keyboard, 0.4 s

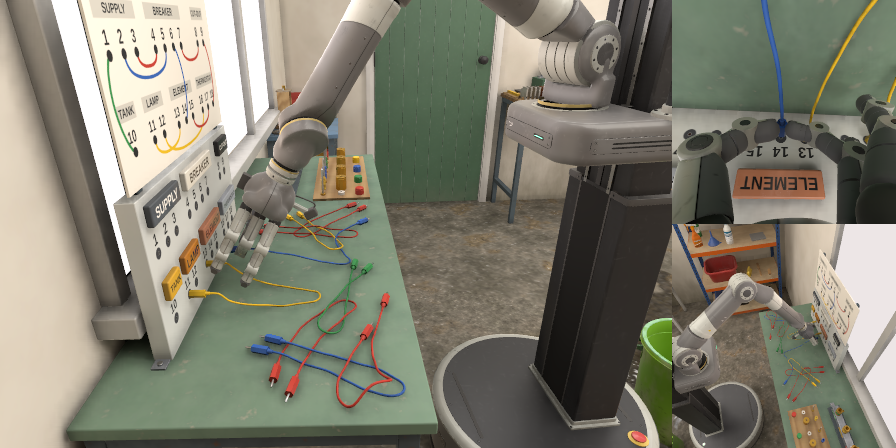R -211 417 814, -52 85 -2, 2 -2 -100, 5, tips 0 -17 159, 30 93 177, 0 11 162, -30 93 177. Camera 479, -2 41 91, 100 4 0

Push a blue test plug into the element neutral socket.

> a13 f9 x5 thumb 0 -1 1 index 0 -2 1 middle 0 2 2 ring 0 -2 1
